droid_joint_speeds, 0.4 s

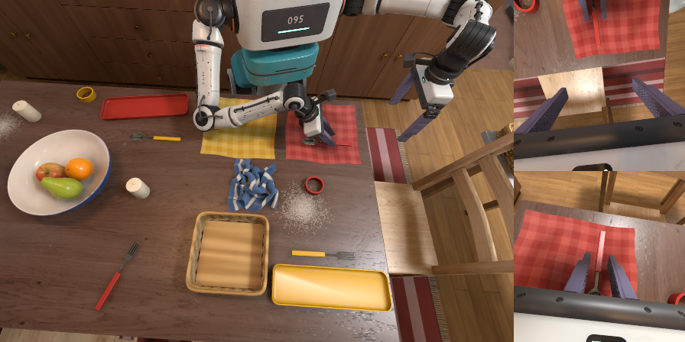R joints 47 16 -56 113 54 -79 1, 414 100 34, 19 61 -77, 96 -29 0, 34. L joints 105 47 -85 94 102 -105 -58, 472 249 178, 0 0 -100, -96 29 0, 128. Torso joints 231. Base. Camera 806 -286 754, -41 12 -90, 24 97 2

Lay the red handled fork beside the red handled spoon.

[0.15, 0.14, 0.24, 0.22, 0.17, -0.25, 0.23, 0.73, 0.00, 0.00, 0.00, 0.00, 0.00, 0.00, 0.00, 0.00, 0.000, 0.000, 0.000, 0.000]
